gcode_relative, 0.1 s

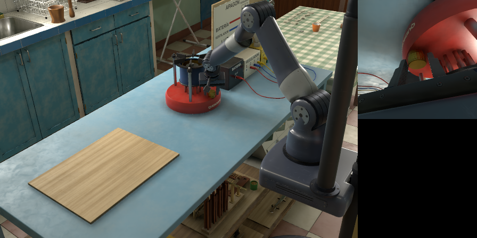R 606 -230 83, 27 -38 -89, 81 59 -1, 44. Base. Camera -326 1210 970, 53 -68 -51, -80 -60 -4

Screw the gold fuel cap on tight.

G91 G1 X0.0 Y-0.2 Z-0.1 A0.0 B-0.2 C5.8 S49.8
